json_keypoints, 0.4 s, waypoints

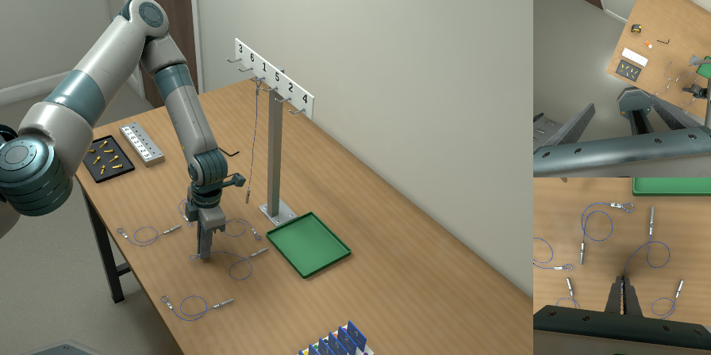R 350 -391 28, -9 6 -99, -67 -74 1, 6. L 518 131 594, 0 0 -100, 0 -100 0, 128. Camera -414 -867 1039, 70 29 -65, 39 -92 1
{"right": {"points": [360.9, -398.0, 147.7, 359.1, -381.0, 28.2, 341.9, -400.1, 28.5]}, "left": {"points": [518.3, 130.9, 714.2, 518.2, 56.9, 594.2, 518.1, 204.9, 594.1]}}

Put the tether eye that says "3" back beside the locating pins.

{"right": {"points": [327.8, -438.5, 146.9, 312.0, -418.5, 29.3, 312.4, -438.5, 27.5]}, "left": {"points": [518.2, 130.4, 714.2, 518.2, 56.4, 594.1, 518.0, 204.4, 594.2]}}
